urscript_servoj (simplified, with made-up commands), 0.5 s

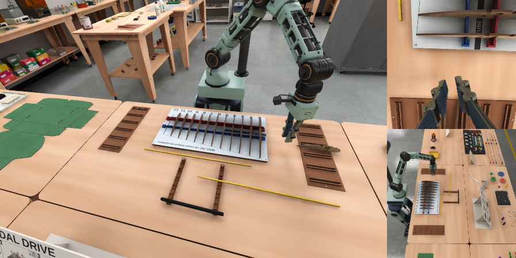R joints -64 36 -32 91 21 60 99, 426 351 70, -1 -1 -100, -96 -29 1, 19. Torso joints 411. Base. Camera 1010 140 611, -70 -23 -68, -25 97 -7
servoj([-1.1132, 0.6227, -0.5518, 1.5934, 0.3630, 1.0393, 1.7302])
rq_move(220)
set_torso([0.411])
set_base([0.000, 0.000, 0.0000])

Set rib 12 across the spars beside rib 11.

servoj([-1.1793, 0.8743, -0.5610, 1.1527, 0.4501, 1.2390, 2.2283])
